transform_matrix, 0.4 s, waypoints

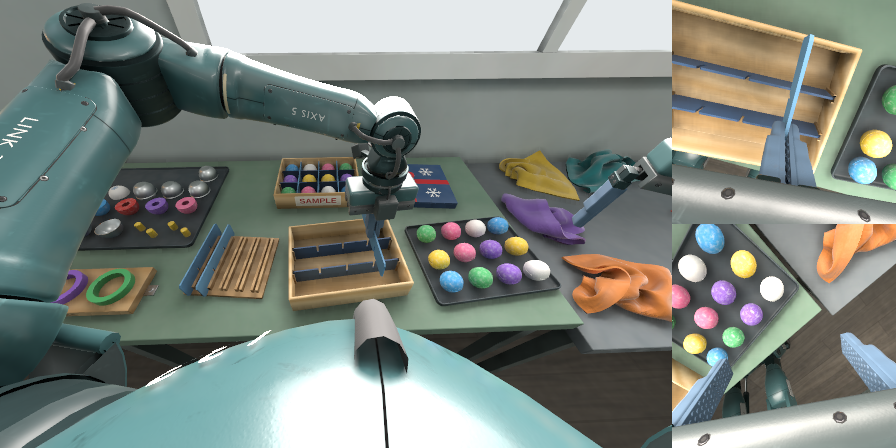R 372 -384 213, -1 0 -100, -35 -94 0, 110. L 407 -22 116, 0 0 -100, 28 -96 0, 2. Base. Head 8 48. Camera 107 10 459, 66 9 -74, 14 -99 0
right matrix: 0.938 -0.347 -0.010 0.372 -0.347 -0.938 0.000 -0.384 -0.009 0.004 -1.000 0.213; gripper: 0.110
left matrix: 0.961 0.276 -0.004 0.407 0.276 -0.961 0.003 -0.022 -0.003 -0.004 -1.000 0.116; gripper: 0.002
base: 0.000 0.000 0.000
head: 0.140 0.837

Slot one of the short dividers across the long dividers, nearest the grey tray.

right matrix: 0.938 -0.347 -0.010 0.372 -0.347 -0.938 0.000 -0.384 -0.009 0.003 -1.000 0.213
left matrix: 0.962 0.274 -0.001 0.408 0.274 -0.962 -0.001 -0.026 -0.001 0.000 -1.000 0.116; gripper: 0.000
